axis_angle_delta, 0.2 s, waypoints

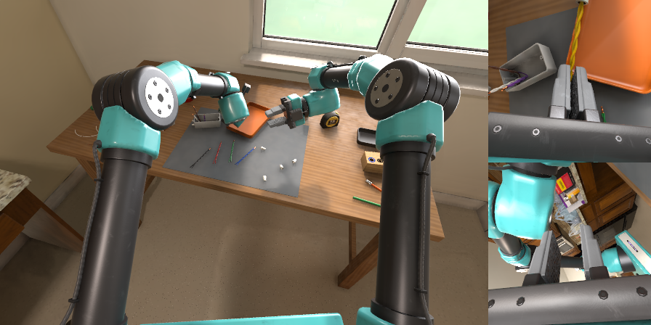R 684 -124 180, -18 96 -23, -28 -28 -92, 26. L 816 5 93, 72 5 -69, -43 -75 -50, 4. Camera 48 -4 696, 66 -3 -75, -5 -100 0

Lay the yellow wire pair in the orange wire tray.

right position: 0.0 0.0 0.0
left position: 1.8 -0.8 -1.0; rotation: -0.60 0.73 0.32 8.5; gripper: 0.0
